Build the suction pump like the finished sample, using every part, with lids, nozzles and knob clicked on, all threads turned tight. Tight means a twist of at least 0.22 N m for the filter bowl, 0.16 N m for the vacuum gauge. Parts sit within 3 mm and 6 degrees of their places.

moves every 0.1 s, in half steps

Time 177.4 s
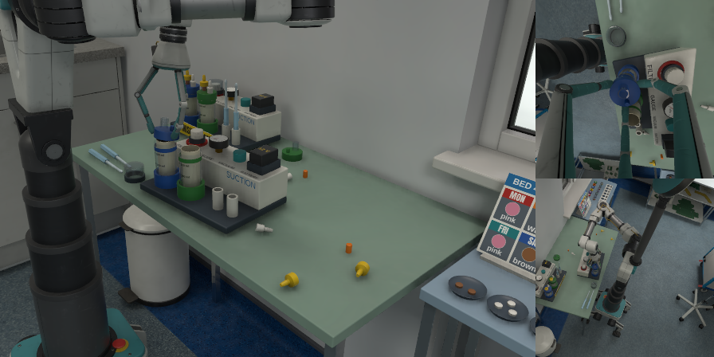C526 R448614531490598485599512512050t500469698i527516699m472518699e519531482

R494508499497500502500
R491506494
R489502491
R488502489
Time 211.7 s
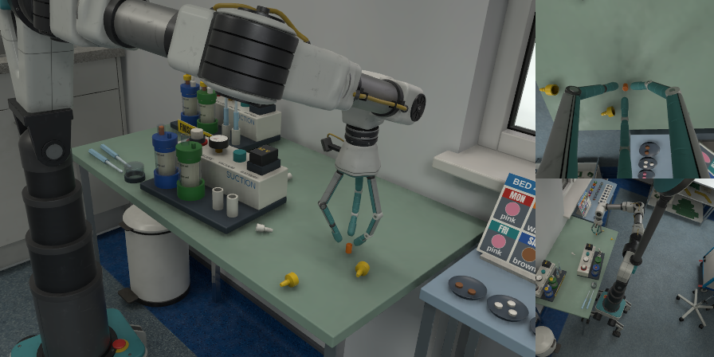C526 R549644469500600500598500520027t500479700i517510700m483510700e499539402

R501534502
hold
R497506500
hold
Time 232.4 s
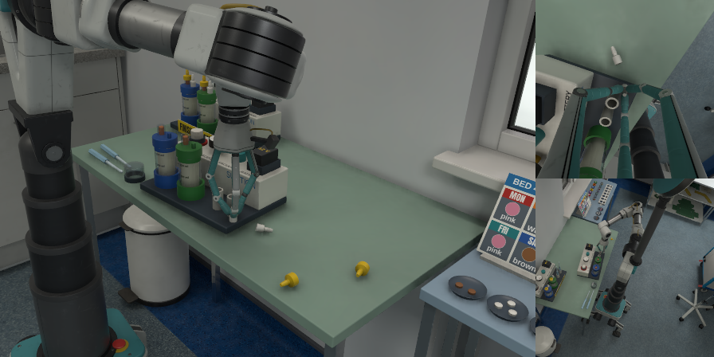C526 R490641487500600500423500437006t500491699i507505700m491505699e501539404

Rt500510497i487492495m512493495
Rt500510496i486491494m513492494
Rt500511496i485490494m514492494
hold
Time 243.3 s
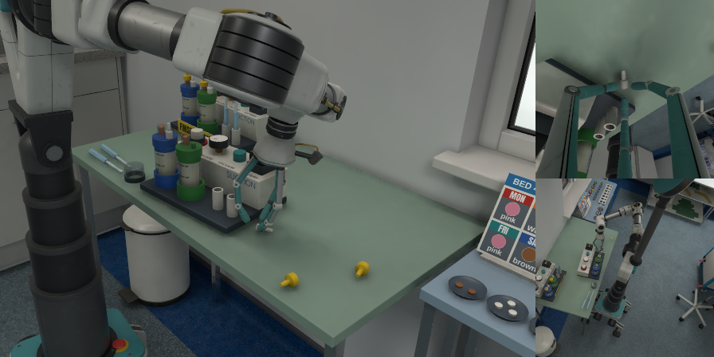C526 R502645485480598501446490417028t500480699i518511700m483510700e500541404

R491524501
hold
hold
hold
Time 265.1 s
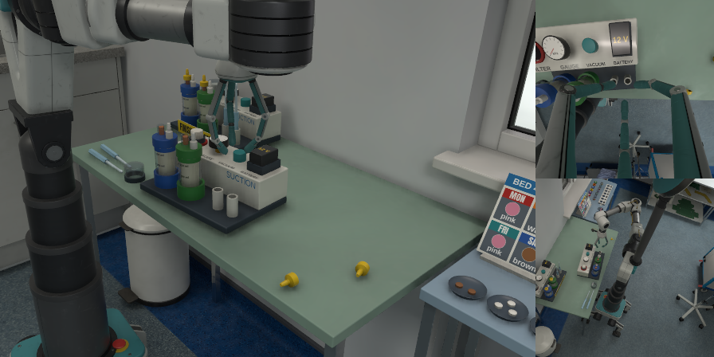C526 R492609496499600500530501405040t500473699i523513699m477513699e504533408

R631556404500414497500
R631556404500412497500
R631554404500412497500
R631554404500412497500
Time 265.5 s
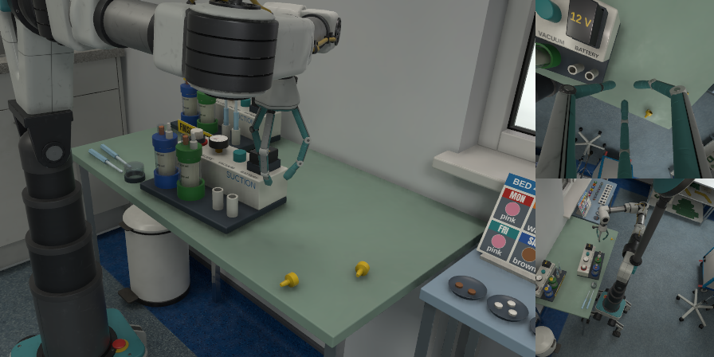C526 R513618481499600500569501428040t500473699i523513699m477513699e493536395

R631554404500412497500
R631554404500414497500
R628554404500418497500
R629554405500424497500
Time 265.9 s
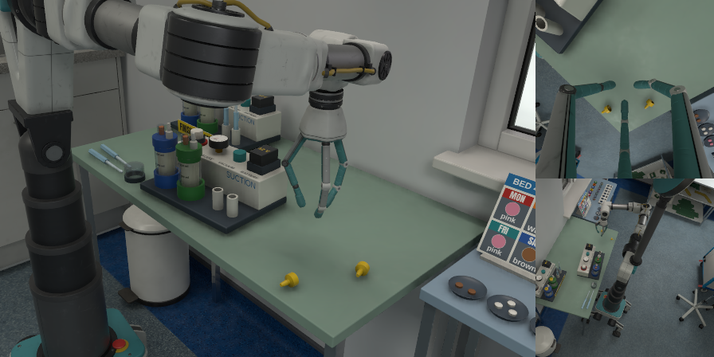C526 R533627466499600501594501465040t500473699i523513699m477513699e489537391

R624554409499430496500
R603556424498444497500
R575554443498458497500
R545542466499474498500
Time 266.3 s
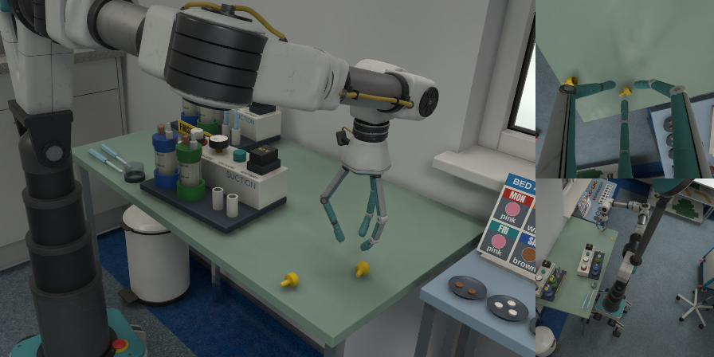C526 R549635454499600500600501494040t500473699i523513699m477513699e490538393

R522526482
R507510493500494497500
R502502499
hold
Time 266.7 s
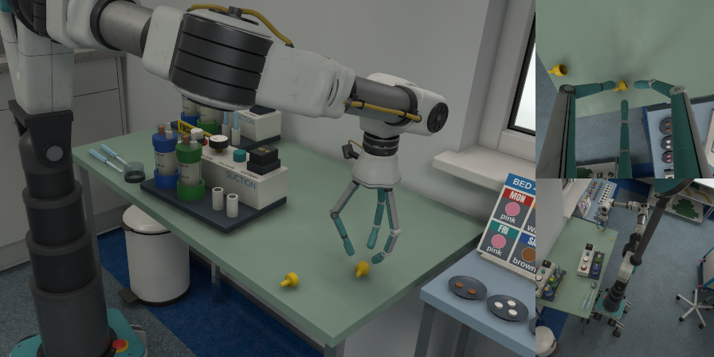C526 R554640451500600500600500503040t500473699i523513699m477513699e491538394

hold
R499510508
R500522514
R500532514
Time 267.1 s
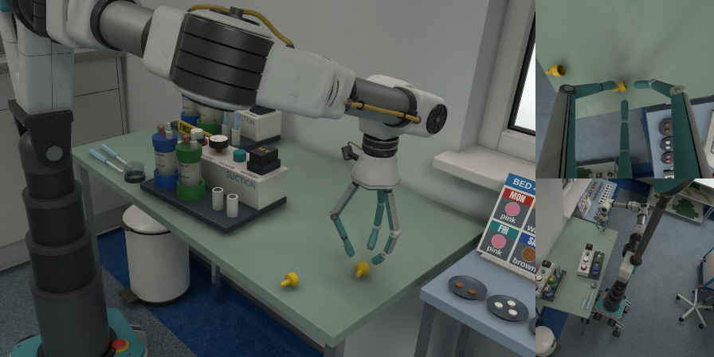C526 R554641452500600500600500503040t500473699i523513699m477513699e492538394

R500534510
R498532504
R497530502
hold
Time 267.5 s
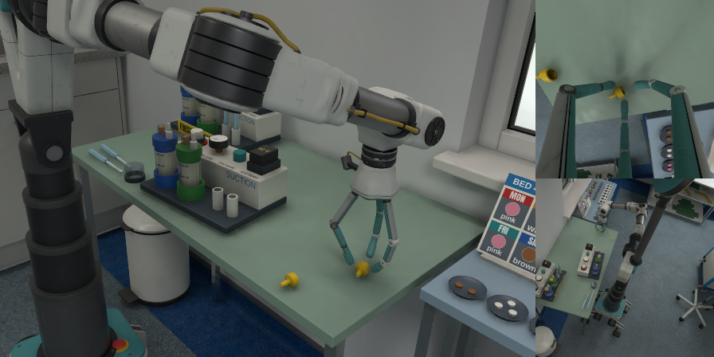C526 R555647453500600500600500503040t500473699i523513699m477513699e494539396

hold
R497502500
hold
R497498500
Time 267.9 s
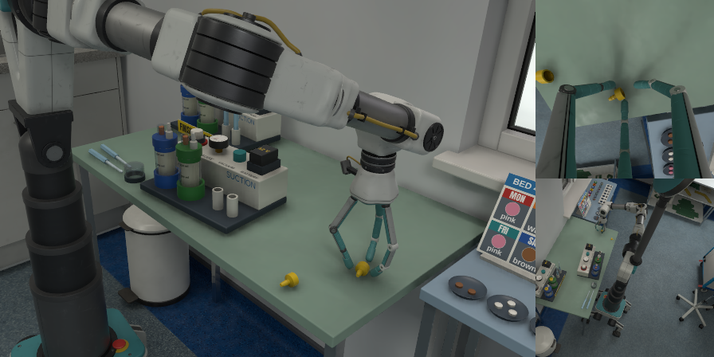C526 R555648453500600500600500503040t500473699i523513699m477513699e494540397

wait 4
R497494502
hold
hold
hold
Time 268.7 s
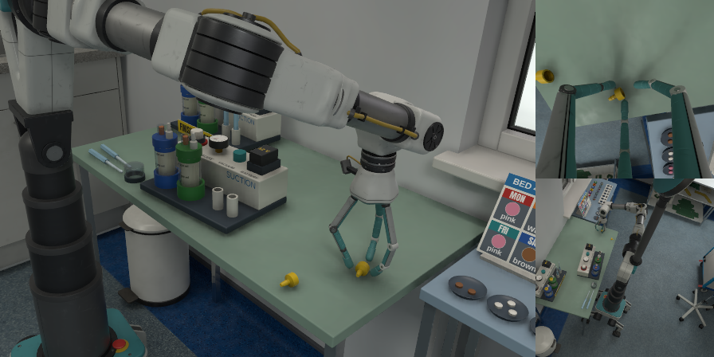C526 R555648453500600500600500503040t500473699i523513699m477513699e494540397

hold
Rt500502501m507496498
Rt500505500i500500501
Rt500506500m507496498
Rt500506499m507496497
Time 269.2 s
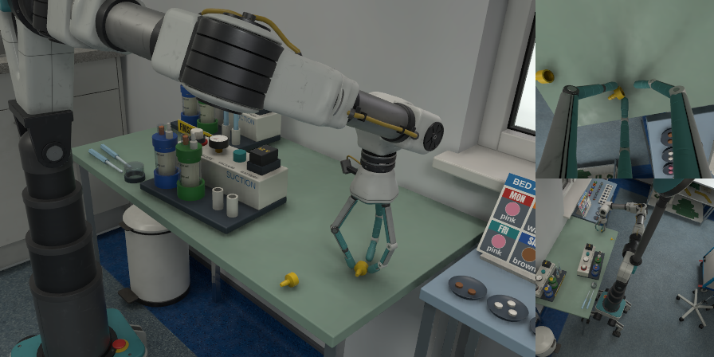C526 R555648453500600500600500503032t500478699i523514700m484509697e494540397

Rt500506499m507496498
Rt500507499m507495498
Rm506494498
Rm505493497
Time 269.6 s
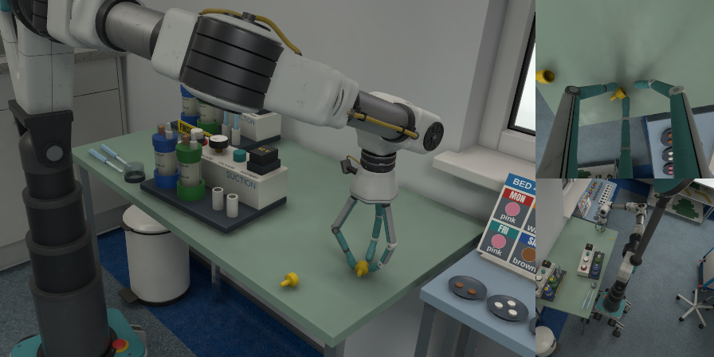C526 R555648453500600500600500503029t500480700i523514700m487510697e494540397

hold
R497498500
Rm503493498
hold
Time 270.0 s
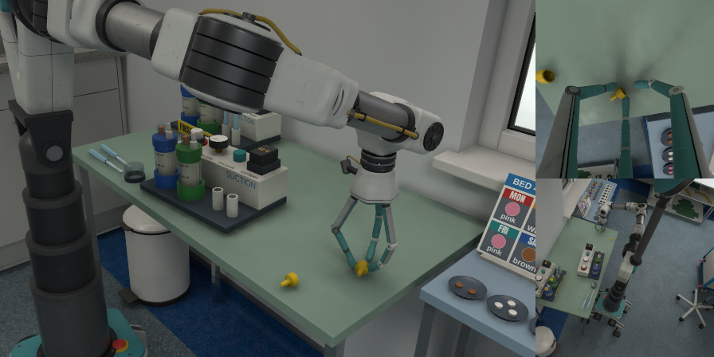C526 R555648453500600500600500503028t500480700i523514700m488510696e494540397

hold
hold
R483478507500514500500
R467462516500530500500
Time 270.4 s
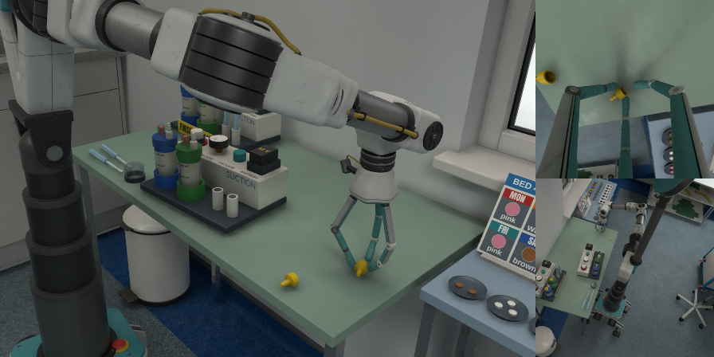C526 R554647453500600500600500500029t500480700i523514700m488510696e494540396

R442454528500554500500
R422458535500572500500
R413466539500584500500
R411470540500590500500
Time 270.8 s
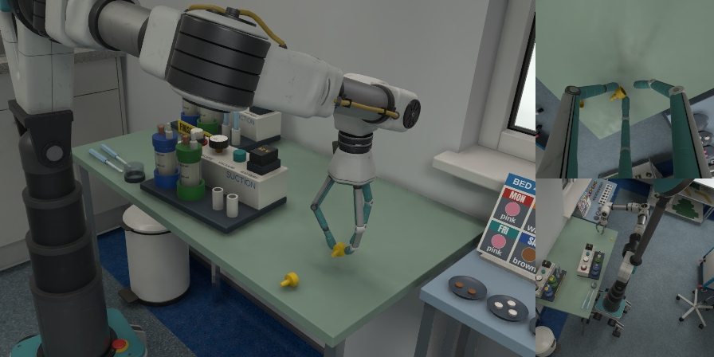C526 R543641458501600500593499464029t500480700i523514700m488509696e490538393

R413474539500592503500
R417474538501594502500
R419476537501594502500
R421476538500596500500
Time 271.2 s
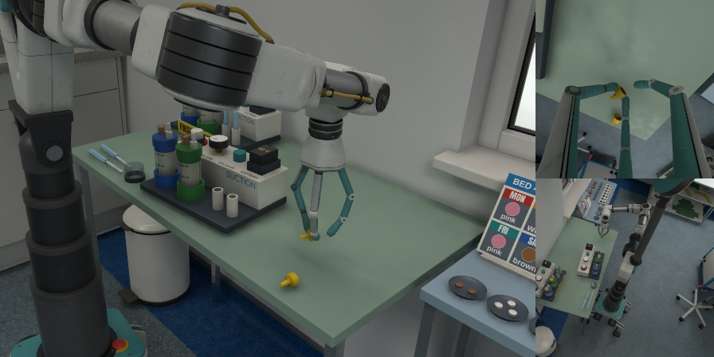C526 R530638464500600500565500424029t500480700i523514700m488509696e488537391

R423476536500594500500
R423478536498594501500
R422478535500594503500
R422478535501594502500
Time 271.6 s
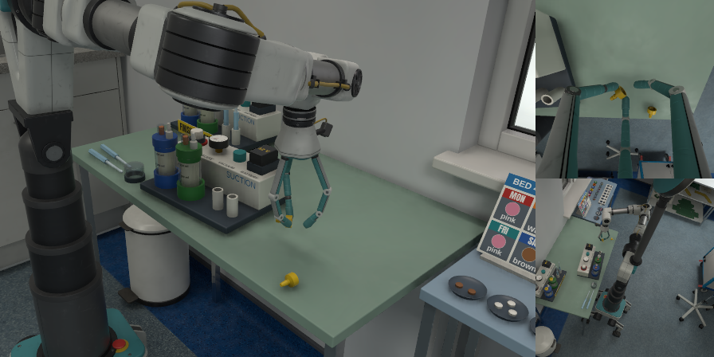C526 R519634470500600500521500402029t500480700i523514700m488509696e488537391

R420476536500594500500
R420476536500594500500
R417476538500596500500
R415474539500596500500
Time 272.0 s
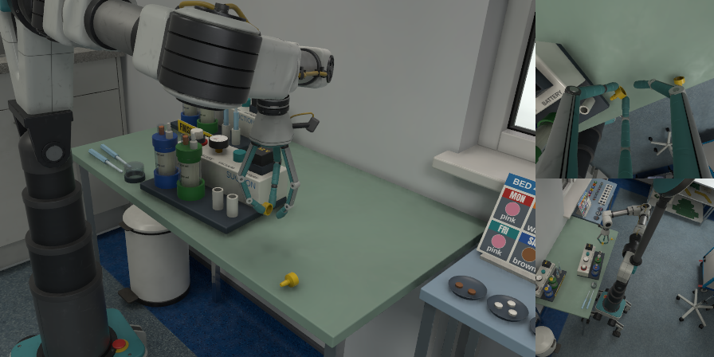C526 R509632475500600500478500403029t500480700i523514700m488509696e488537391

R411474540500594500500
R409476541501592502500
R419490537500578503500
R434504531500560503500
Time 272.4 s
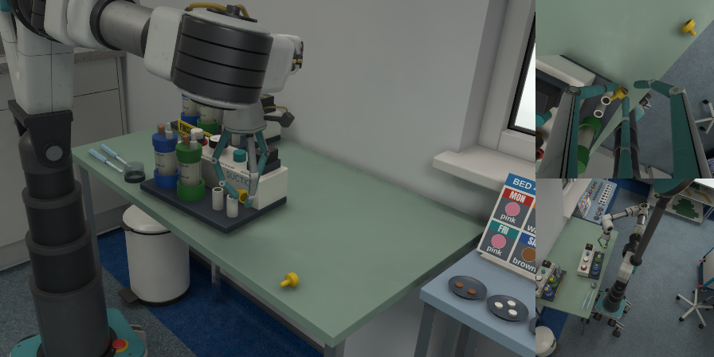C526 R494628481500600500432500427029t500480700i523514700m488509696e492538394

R454512522498538501500
R472510512500522500500
hold
hold
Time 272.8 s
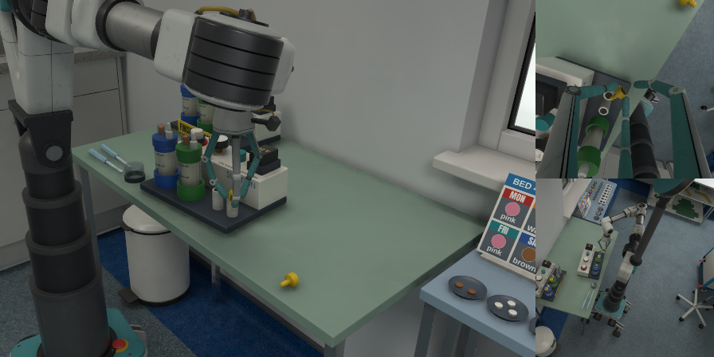C526 R490630483500600500423500437029t500480700i523514700m488509696e494539397

hold
hold
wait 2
R497510500
R497522500
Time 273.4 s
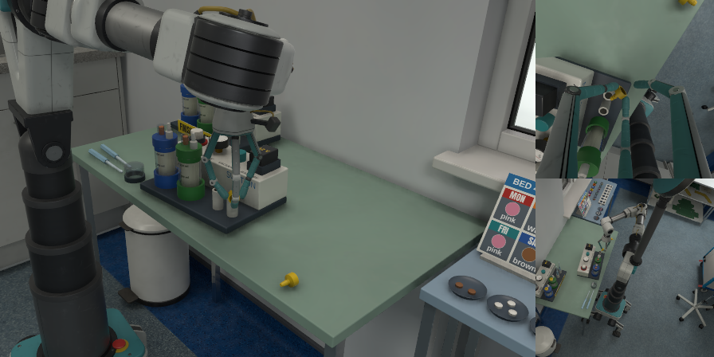C526 R490630483500600500422500437029t500480700i523514700m488509696e494539397

R496532501
R497536502
R496536505
R496534508
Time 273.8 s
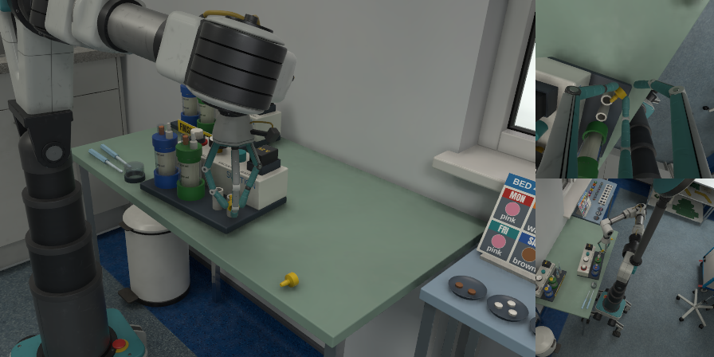C526 R490637484500600500423500437028t500480700i523514700m488510696e495541398

R496532512
R494526516
R494522516
R496518515
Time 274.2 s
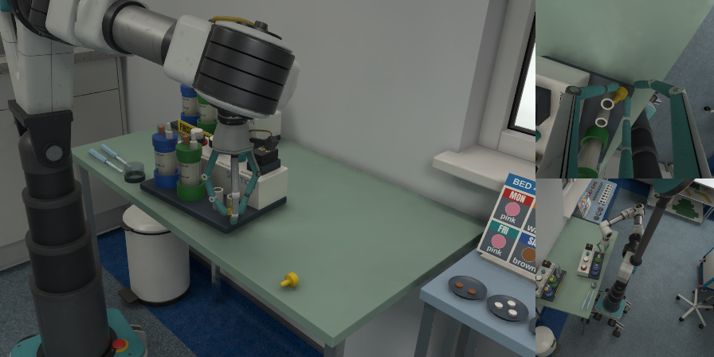C526 R489641485500600500423500437027t500481700i523514700m490511696e498543401

R497514509
R497512507
R498510501m498490499
R499508498
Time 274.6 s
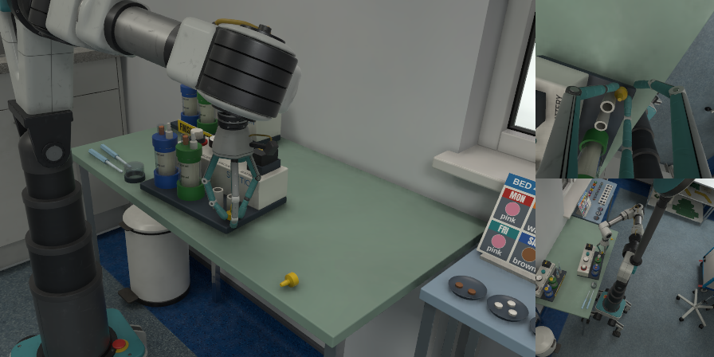C526 R489643485500600500423500437027t500481699i523514700m491512695e498544402

R500506493
R499504491m500491499
R499502491m502492498
hold
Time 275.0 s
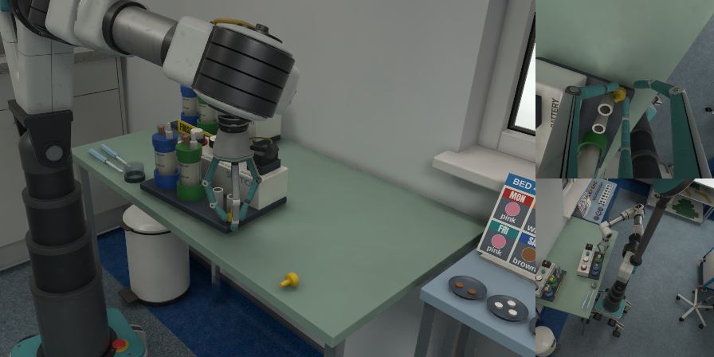C526 R490644484500600500423500437028t500481700i523514700m487510696e497544401

hold
hold
hold
Rt500502499m502497499
Rt500501500m500500501
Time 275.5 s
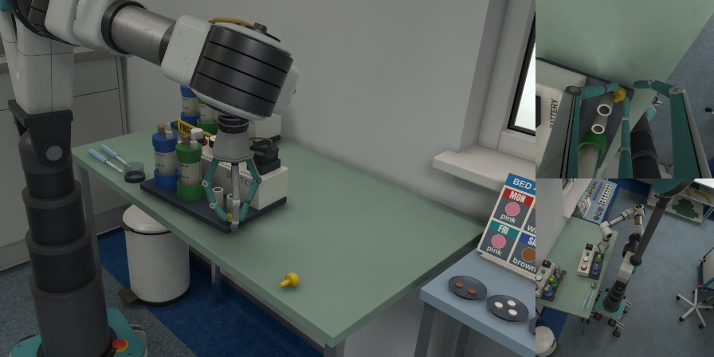C526 R490644484500600500423500437028t500480699i523514700m487510696e497543400

R497498500t500499500i501501500m499500500
Rt500498500i502501500m499500500
Rt500497500i503502500m498500499
Rt500497500i503502500m498501500
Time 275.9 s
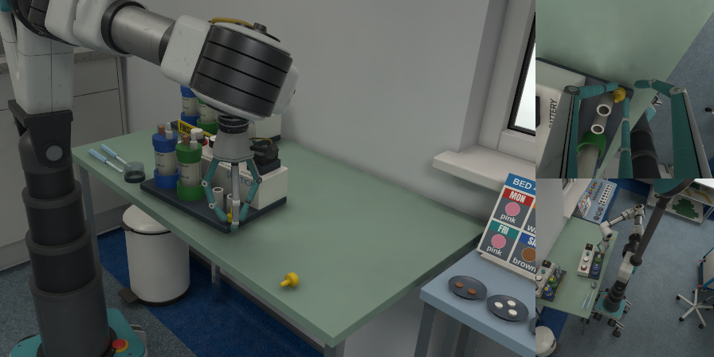C526 R490644484500600500423500437033t500478699i525515700m486511696e497543400

Rt500491500i504502500m492503501
Rt500490500i501500499m492503502
Rt500491500i499499499m493502502
Rt500499500i498499500m496501502
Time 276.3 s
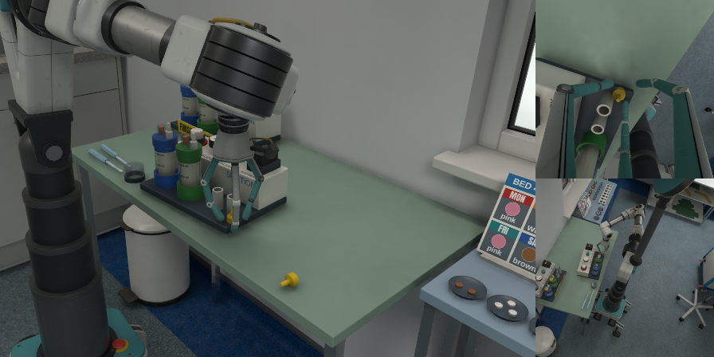C526 R490644484500600500423500437046t500469699i527516699m478514698e497543400

Rt500502500
Rt500503500
R497494502
R497492507m499500500
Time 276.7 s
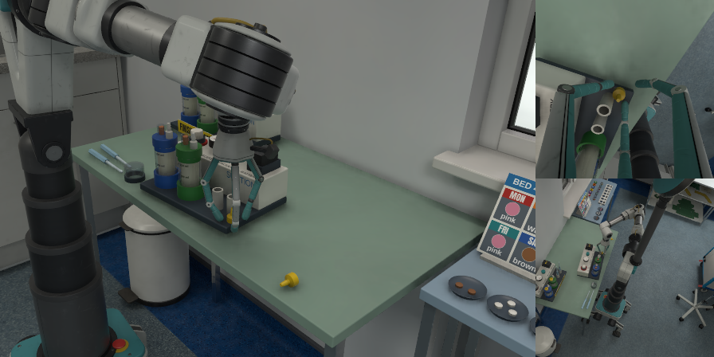C526 R490644484500600500423500437046t500470699i526515700m475514699e497543400

R497488509
R496486512
R498486511
hold
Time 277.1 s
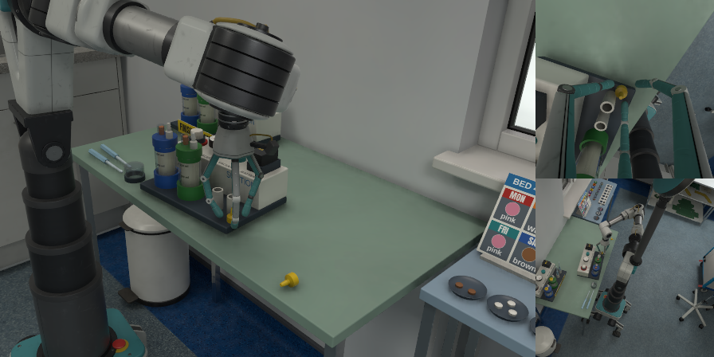C526 R490643485500600500423500437046t500470699i526515700m474514699e498543401

hold
hold
hold
R495498506
R492498510
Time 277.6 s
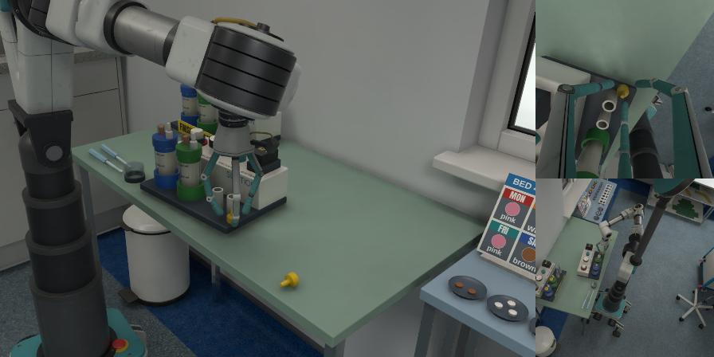C526 R490642486500600500423500437046t500470699i526515700m474514699e498544402

hold
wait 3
R498498501
hold
hold
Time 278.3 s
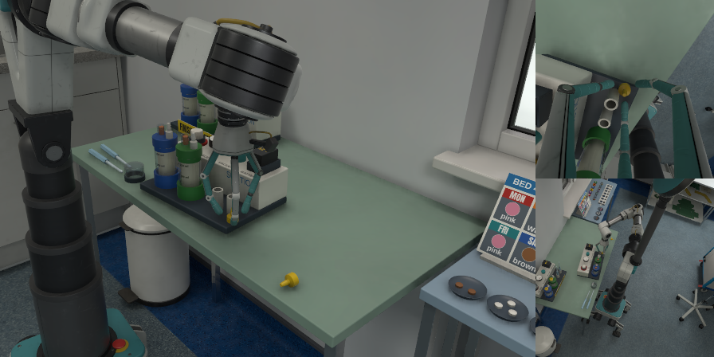C526 R489642487500600500423500437046t500470699i526515700m474514699e499544403

R498500501
hold
hold
R498498501t500505500i495497500m504498500
hold
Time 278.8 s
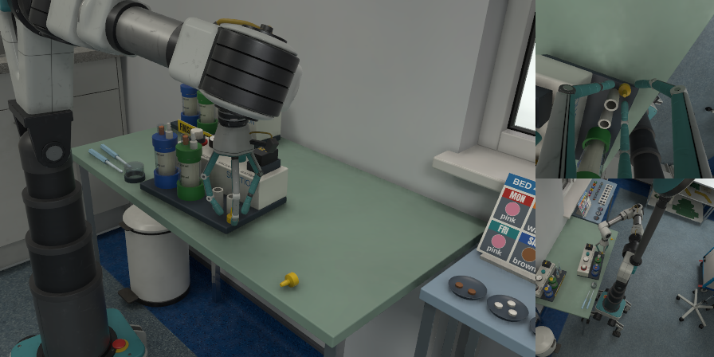C526 R490642487500600500423500437041t500473699i523514700m476513699e499544403

Rt500505500i495497500
Rt500505500i495497500m504498500
Rt500505500i495497500
Rt500505500i495497500m504498500
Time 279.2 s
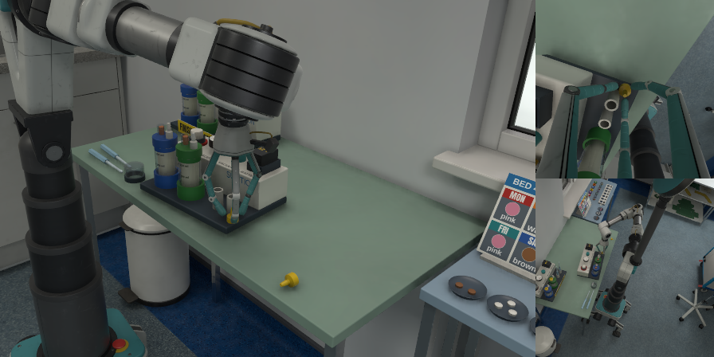C526 R490642487500600500423500437028t500480699i517510700m481511699e499544403

Rt500505500i495497500m503498500
Rt500505500i495497500m503498500
Rt500505500i495497500m503498500
Rt500499500i500499499m499500500
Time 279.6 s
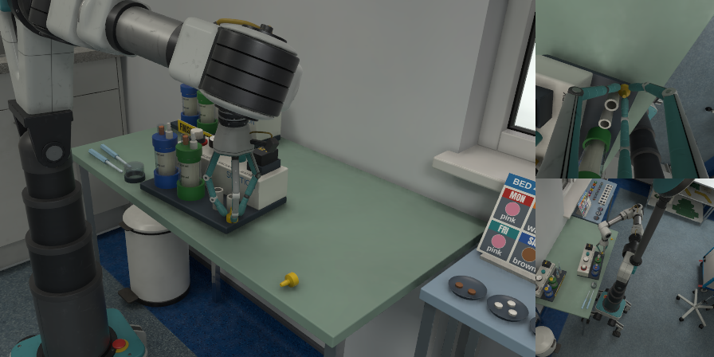C526 R490642487500600500423500437021t500484700i513508700m483510699e499544403

Rt500505498i492495497m507496498
Rt500507497i490494496m509495497
Ri491495497
hold
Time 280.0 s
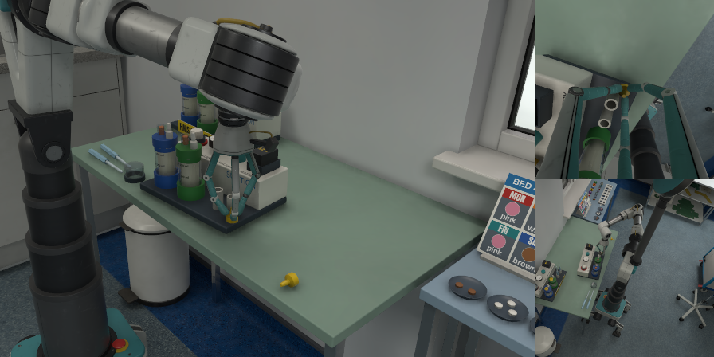C526 R490642487500600500423500437012t500488698i509506698m487508698e499544403

Ri492496497
Rt500504499i492495497m507496498
Rt500506499i491494497m508495498
Rt500507498i490493496m509494497
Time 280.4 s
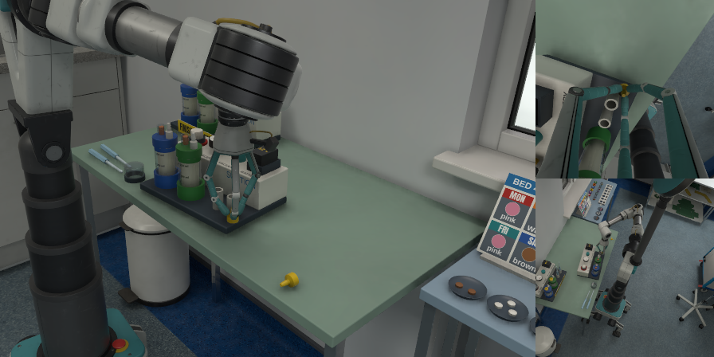C526 R490642487500600500423500437012t500488698i509505698m487507698e499544403

Rt500508497i488493495m511494496
R497482502t500509497i487492495m512493496
R497448502t500510497i485491494m514493495
R497400502m514492495
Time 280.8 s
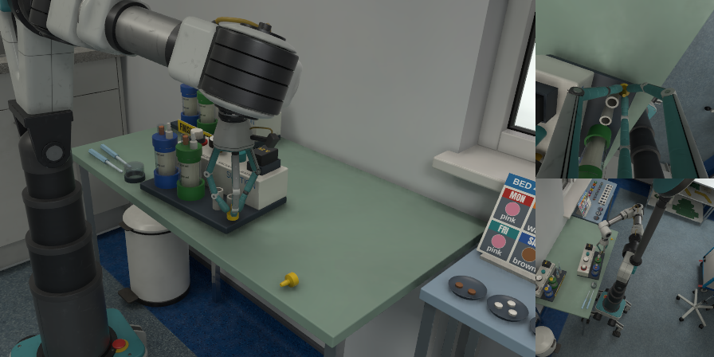C526 R490640487500600500423500437012t500488698i509505698m487507698e499544402

R495358503t500508498i488493495m511494496
R486334515500502500500
R471328532500504500500t500509497i485492494m513493495
R450340557500506500500t500511496i483491493m515491494e548472562
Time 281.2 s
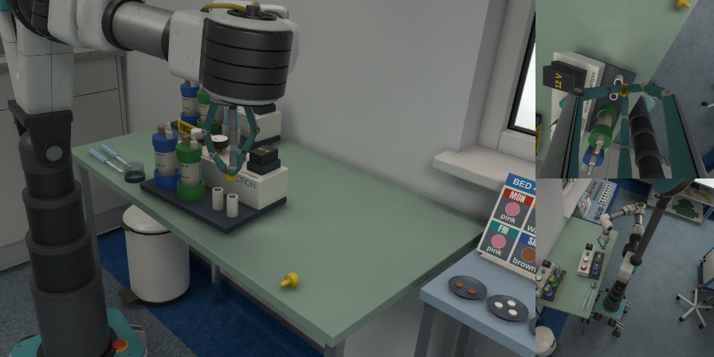C526 R488614490500600501422501438012t500488698i510505699m487507698e498539401

R427364585497508500500t500513495i481489492m517490493
R403394606497508500500
R386424620497510500500
R373444625498510501500e587474730
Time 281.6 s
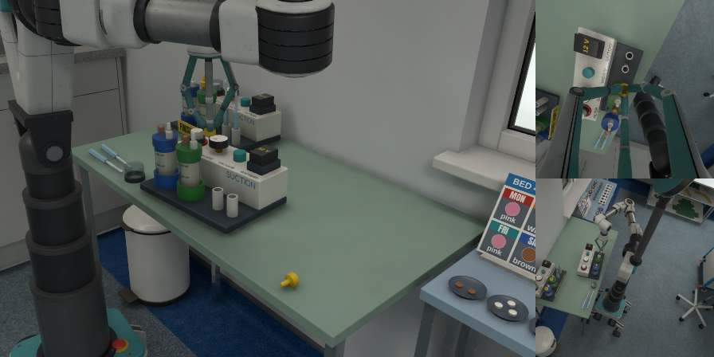C526 R474598506501600500419500442012t500488698i509506699m487507698e513536424

R364456624500510500500t500507498i488493495m511494496e563466744
R359468620500510500500
R360484617500508500500
R379512599501508502500t500508497
